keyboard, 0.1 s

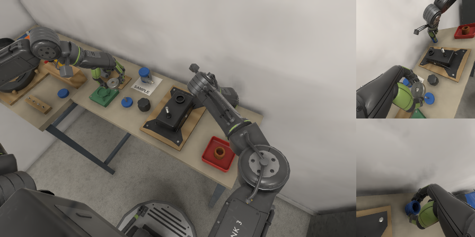R 126 632 426, 0 100 0, 94 0 34, 29, tips 15 25 124, 24 69 126, 6 69 125, -10 40 64, -21 39 58. L -271 487 455, 0 100 -1, -88 0 -48, 37, tips 16 -19 124, 24 -71 126, 7 -71 125, -11 -43 56, -22 -42 51. Base. Camera 664, -7 85 51, 100 8 0

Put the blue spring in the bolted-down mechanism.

R> r9 q2 x15 thumb 0 -2 1 ring 0 0 -2 little 0 1 -1 L> x15
